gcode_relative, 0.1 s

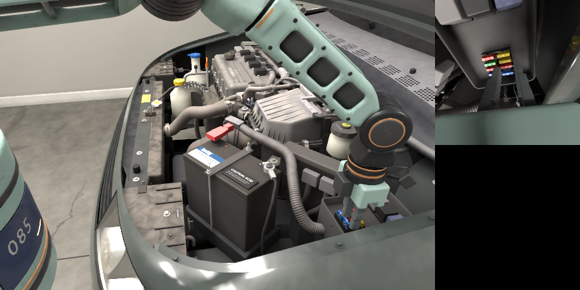R 725 32 774, 0 0 -100, -2 -100 0, 21. Camera 414 -360 1240, 11 84 -53, 99 -15 -2

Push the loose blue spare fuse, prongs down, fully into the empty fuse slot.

G91 G1 X0.0 Y0.1 Z0.5 A0.0 B0.0 C0.0 S33.0
